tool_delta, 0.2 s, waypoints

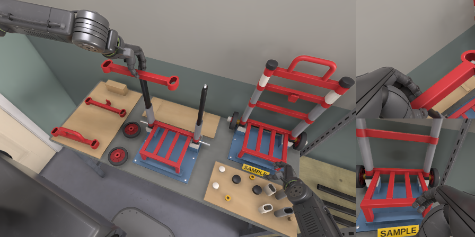R 365 731 250, -37 85 36, 76 6 65, 55, tips 13 5 105, 19 73 106, 5 72 105, -8 34 56, -18 33 50. L -123 416 461, 12 99 -10, -37 -5 -93, 14, tips 13 -24 104, 20 -51 105, 5 -51 105, -8 -34 48, -18 -34 44. Base. Camera 890, 0 83 56, 100 0 0

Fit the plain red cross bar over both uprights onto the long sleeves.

R430510476492504506500t499499500m500500500r500500500l500500500 L563471488502500500486t501483495i499508498m500508496r500500500l500500500 B500500500
